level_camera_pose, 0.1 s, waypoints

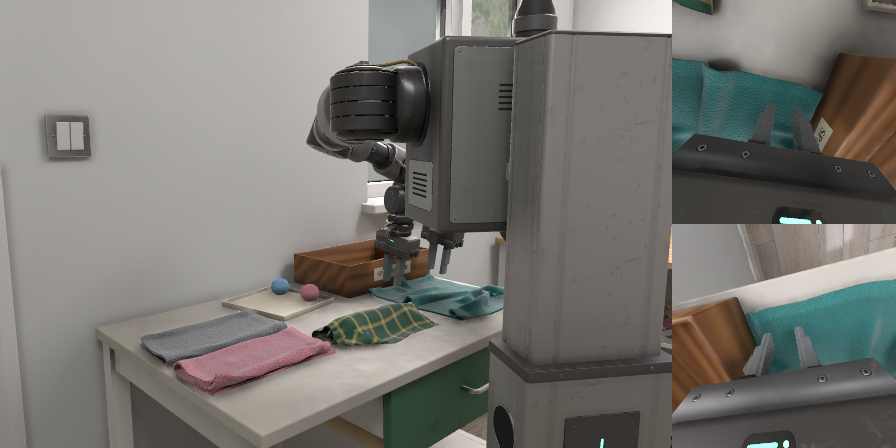R 280 360 1531, -11 99 12, 68 16 -72, 31. L 143 360 1404, -10 99 11, -68 -16 72, 26. Base. Camera 410, 0 15 99, 100 0 0
R570590633489599512568516428031 L536590601490599511432484572026 B500500500

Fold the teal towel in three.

R575590627495600505568507427050 L541590595495600505432493573050
